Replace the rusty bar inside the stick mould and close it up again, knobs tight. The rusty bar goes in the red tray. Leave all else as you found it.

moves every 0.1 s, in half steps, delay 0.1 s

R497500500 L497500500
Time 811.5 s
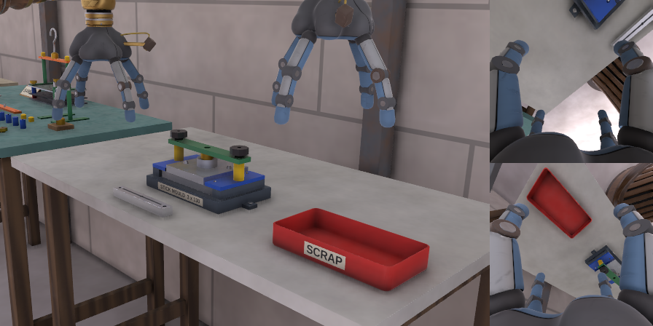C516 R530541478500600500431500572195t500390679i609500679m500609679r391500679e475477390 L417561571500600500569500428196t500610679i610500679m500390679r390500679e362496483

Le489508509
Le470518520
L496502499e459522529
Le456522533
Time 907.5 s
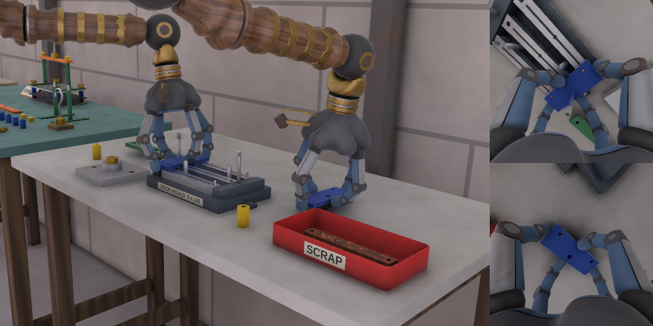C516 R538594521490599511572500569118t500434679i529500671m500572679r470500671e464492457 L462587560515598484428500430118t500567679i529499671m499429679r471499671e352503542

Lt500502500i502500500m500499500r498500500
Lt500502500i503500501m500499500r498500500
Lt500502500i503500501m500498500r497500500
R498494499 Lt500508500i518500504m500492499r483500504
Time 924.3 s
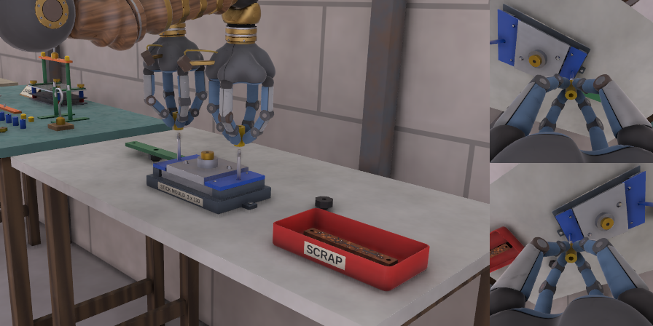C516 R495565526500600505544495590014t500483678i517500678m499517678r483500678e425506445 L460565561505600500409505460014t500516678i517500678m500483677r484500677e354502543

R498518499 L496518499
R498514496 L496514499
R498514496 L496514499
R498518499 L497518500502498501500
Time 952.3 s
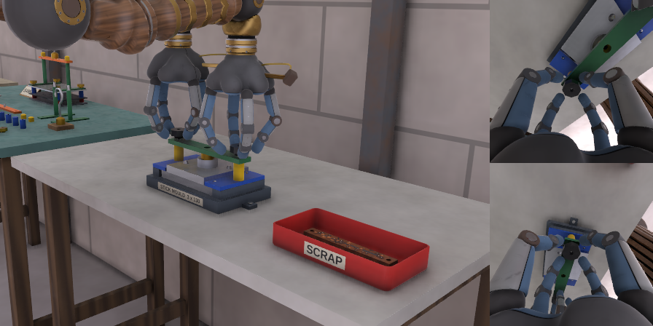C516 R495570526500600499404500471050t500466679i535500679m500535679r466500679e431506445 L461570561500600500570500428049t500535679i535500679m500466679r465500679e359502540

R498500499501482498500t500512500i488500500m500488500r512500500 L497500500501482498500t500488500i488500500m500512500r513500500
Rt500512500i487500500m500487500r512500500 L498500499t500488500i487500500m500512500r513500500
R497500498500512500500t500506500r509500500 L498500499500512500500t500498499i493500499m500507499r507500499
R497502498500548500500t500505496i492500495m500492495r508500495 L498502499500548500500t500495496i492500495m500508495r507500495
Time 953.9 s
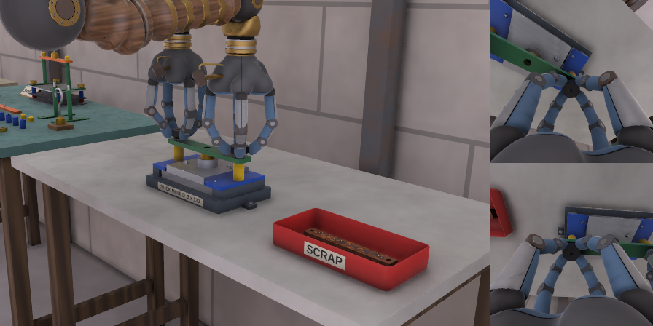C516 R495571526500600500504500600030t500476678i524500678m499525678r475500678e429506446 L461571561500600500409500458030t500525678i525499678m500475678r476500678e358501545

R498498499500594500500 L498498499500594500500e498494523
R497498500500594500500 L497498498500594500500
R498498499500594500500 L497498498500594500500i481502490m502519490
R498498499501594498500 L497498498500594500500
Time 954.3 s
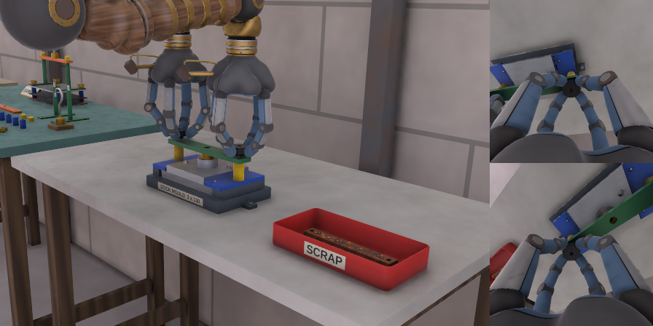C516 R495571526500600500570500572030t500476678i524500678m499525678r475500678e428506446 L461571561500600500404500529030t500525678i525499678m500475678r475500678e357500550

R498498499501594498500 L497498498500594500500
R498498499500594500500 L497498498500594500500
R498498499500594500500 L497498498500594500500e498488533
R498498499500594500500 L497498498500594500500
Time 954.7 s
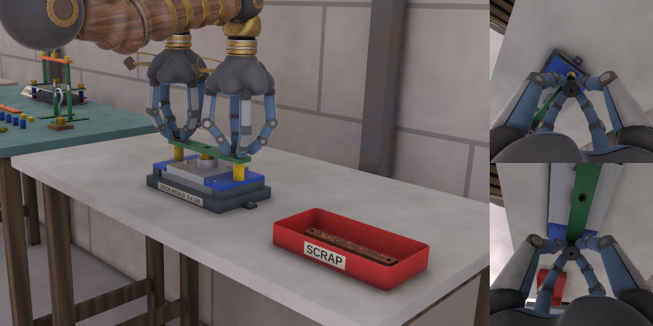C516 R495571526500600500600500508030t500476678i525500678m500525678r475500678e428506447 L461571561500600500448500585030t500525678i525500678m500475678r475500678e357499554

R498498499500594500500 L497498498500594500500
R498498499501594498500 L497498498500594500500
R497498498500594497500 L498498499500594500500
R497498498500594500500 L498498499500594500500
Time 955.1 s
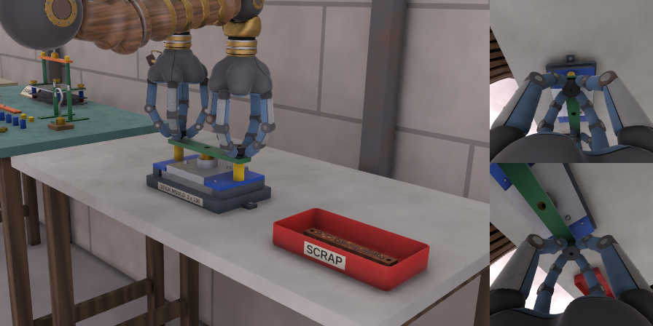C516 R495571526500600500580500439030t500476678i525500678m500525678r475500678e427506447 L461571561500600501518499598030t500525678i525500678m500476678r476500678e357496561

R498498499500594500500 L497498500500594500500
R498498499500596500500 L497498500500594500500
R497498498500594500500 L497498500500594500500e508470553
R497498498500594500500 L498498499497592500500
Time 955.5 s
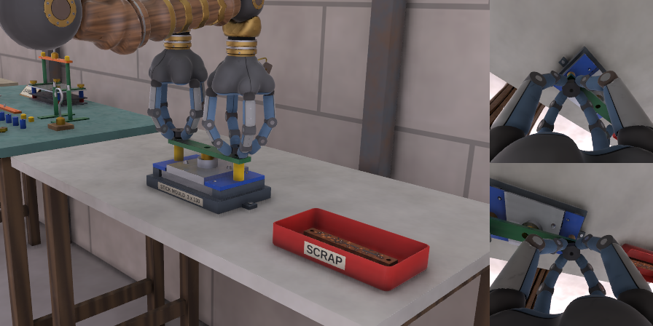C516 R495571526500600500519500402030t500476678i525500678m500525678r475500678e427506447 L461571561500600501579499562030t500525678i525500678m501476678r476500678e357492570

R497498498500582500500 L497498500497580500500
R497498498500546500500 L497498500500546500500
Ri481499490 L498498499500514500500
hold
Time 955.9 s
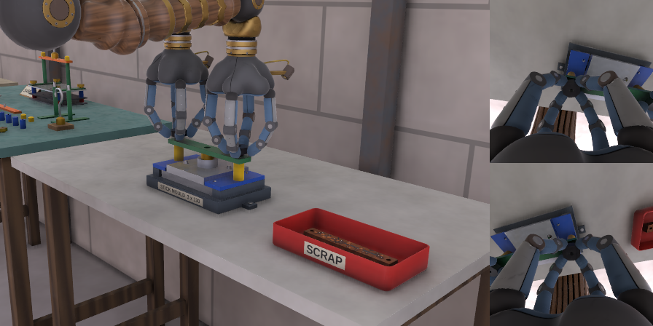C516 R495571526500600500472500404030t500476678i525500678m500525678r475500678e427506447 L461571561500600500598500519030t500525678i525500678m501476678r476500678e359486579

Li482501490m501517491r516500492
Lt500491496i487501493m501512494r511500495
hold
L497496500
Li486500493
Lt500490495m500513493r512501494
Lt500489494i484500491m500515492r514501492
Lt500487493i482500490m501517490r516501491
Rt500512493i483499491m500484491r517499491 Lt500488494m501517491
R497498498500502500500t500505497i492499496m500492496r508499496 Lt500495498i492500497m500508497r507500497
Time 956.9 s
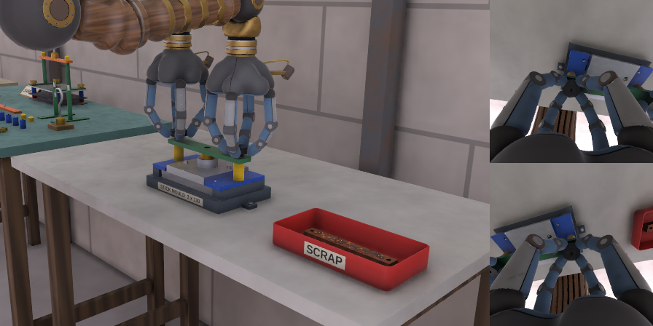C516 R495571526500600500472500404030t500476678i525500678m500525678r475500678e427506447 L461571561500600500598500519030t500525678i525500678m501476678r476500678e359486579

R498498499500504500500t500499500i501500500m500501500r499500500 L497496500500502500500t500501500i501500500m500499500r499500500
Lt500501500i501500500m500499500r499500500
R497498500500496500500t500499500i501501500m500502500r499500500 L498498499500498500500t500501500i502500500m500498500r499500500
R498500499500468500500t500498500i502500500m500502500r498500500 L498498499500470500500t500502500i502500500m500498500r499500500
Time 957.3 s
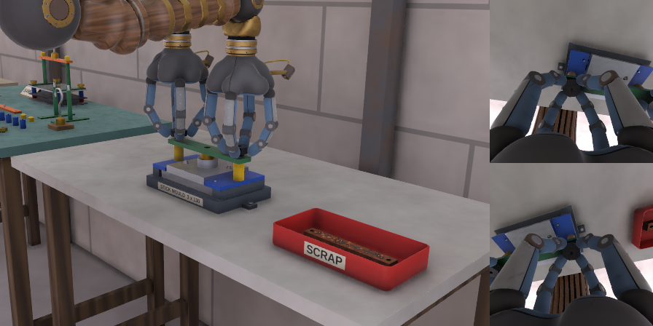C516 R495571526500600500471500404034t500473679i527500679m500527679r473500679e427506447 L461570561500600500598500519034t500527679i527500679m500474679r473500679e359486579

R498500499500432500500t500497500i503500500m500504500r496500500 L498500499500432500500t500504500i504500500m500496500r497500500
R498500499500410500500t500493500i507500500m500507500r493500500 L498500499500410500500t500507500i507500500m500493500r492500500
R498500499500406500500r494500500e508500496 L498502496500406500500
R498500499500406500500t500496500 L497502498502406501500r495500500
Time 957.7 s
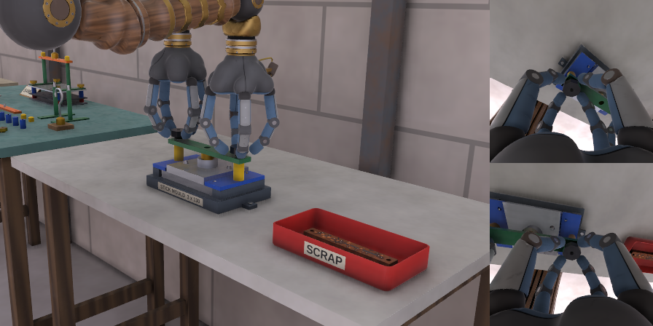C516 R495571526500600500524500403044t500468679i532500679m500532678r469500678e427506447 L461570561500600499575500566045t500533679i532500679m500469678r468500679e358490573

R500500497500406500500 L498502499502406501500m500498500
R498500499500406500500r499500500 L498500499503406500500
R498500499500406500500 L498500499503406500500
R498500499500406500500 L500500497500408500500
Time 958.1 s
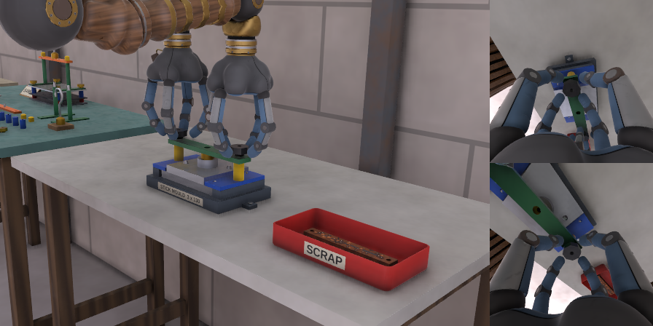C516 R495571526500600500582500443049t500466679i534500679m500534679r466500678e428506447 L461570562500600500512500599049t500535679i534500679m500466679r465500679e357495563

R500500500500406500500 L498500499500408500500
R500500500500406500500 L498502499500406500500
R498500499500408500500 L498502499500406500500
R498500499500408500500 L498500499502406501500
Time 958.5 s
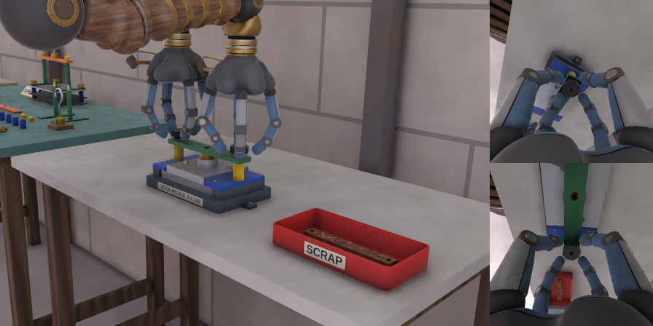C516 R495571526500600500599500512049t500466679i534500679m500534679r466500678e428506446 L461570561500600499443501582049t500535679i534500679m500466679r465500679e357498555

R498500499500406500500 L498500499502406501500
R498500499500406500500 L498500499501408498500
R498500499500406500500 L498500499501408498500
R498500499500406500500 L500500497500406500500e504502491
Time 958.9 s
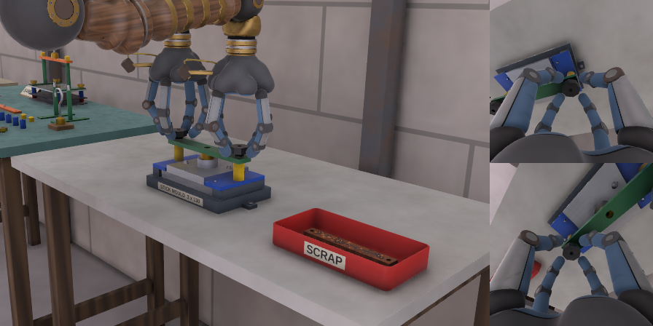C516 R495571526500600500567500575049t500466679i534500679m500534679r466500678e428506446 L461570561500600500403500525049t500535679i534500679m500466679r465500679e357500549

R498500499500406500500 L500500500500406500500
R498500499500406500500 L499500502500406500500
R498500499500406500500 L498500499500406500500
R497500500500406500500 L497500498500406500500
